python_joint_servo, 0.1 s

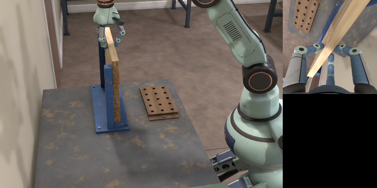R joints 12 20 62 2 88 -21, 521 -100 296, -3 1 -100, 99 17 -3, 27, tips 0 -27 147, 14 12 144, -14 12 144. Torso joints 142. Base. Camera 422 1109 876, -2 -83 -56, -100 2 1
arm.servo_j([0.206, 0.347, 1.081, 0.043, 1.544, -0.371])
arm.gripper.move(0.027)
arm.move_thumb(0.000, -0.027, 0.147)
arm.move_index(0.014, 0.012, 0.144)
arm.move_middle(-0.014, 0.012, 0.144)
torso.move(0.142)
base.move(0.000, 0.000, 0.000)

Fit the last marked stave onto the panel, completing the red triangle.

arm.gripper.move(0.064)
arm.move_thumb(0.000, -0.043, 0.146)
arm.move_index(0.035, 0.021, 0.146)
arm.move_middle(-0.034, 0.021, 0.146)
